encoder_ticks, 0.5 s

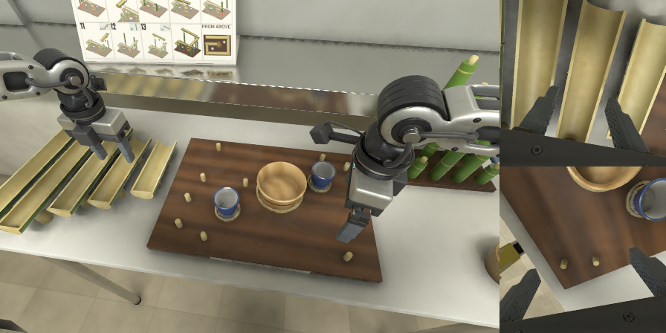R joints 84 43 -96 122 -99 84 2, 352 -134 130, 1 0 -100, 98 -21 0, 110. L joints 92 64 -113 93 -90 69 29, 442 368 85, 0 0 -100, -1 -100 0, 58. Torso joints 446. Base. Head 8 52. Camera 115 10 512, 62 8 -78, 14 -99 0
3003,2541,957,3435,918,2999,2066,110,3097,2774,762,3108,1022,2834,2375,58,446,0,0,2048,2136,2634

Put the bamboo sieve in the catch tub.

3023,2831,938,3485,933,2976,1906,110,3099,2775,763,3109,1022,2836,2376,58,445,0,0,2048,2135,2633
